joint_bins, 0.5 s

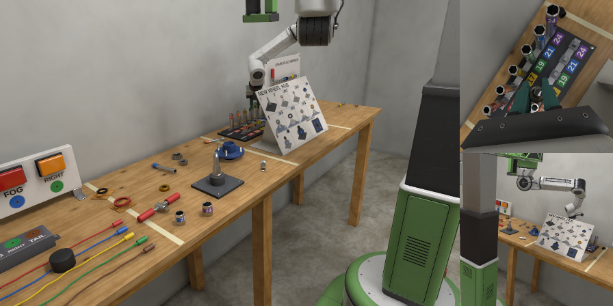R joints 70 96 -123 97 -122 53 95, 781 -298 127, 30 -36 -88, -77 -64 -1, 25. Torso joints 579. Base. Camera -145 1046 567, 58 -71 -40, -78 -62 -5

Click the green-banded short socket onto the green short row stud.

131 111 119 93 128 128 139 0 128 128 128 128
